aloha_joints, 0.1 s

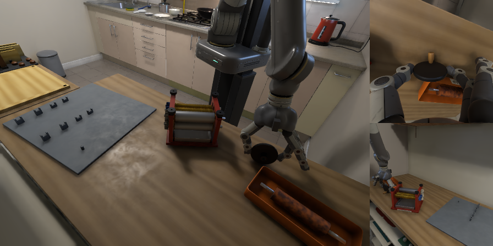R joints -60 36 5 108 -6 30 -70, 292 526 52, 2 19 -98, -57 81 15, 76, tips 0 -54 176, 30 109 169, 0 46 178, -30 109 169. Torso joints 791. Base. Camera 745 682 480, -45 -62 -65, -84 54 7
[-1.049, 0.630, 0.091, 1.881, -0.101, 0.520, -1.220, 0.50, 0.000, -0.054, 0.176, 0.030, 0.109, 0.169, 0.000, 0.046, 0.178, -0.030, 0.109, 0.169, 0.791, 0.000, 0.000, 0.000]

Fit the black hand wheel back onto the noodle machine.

[-1.047, 0.606, 0.093, 1.883, -0.108, 0.545, -1.225, 0.40, 0.000, -0.021, 0.170, 0.030, 0.102, 0.173, 0.000, -0.001, 0.163, -0.030, 0.103, 0.173, 0.791, 0.000, 0.000, 0.000]
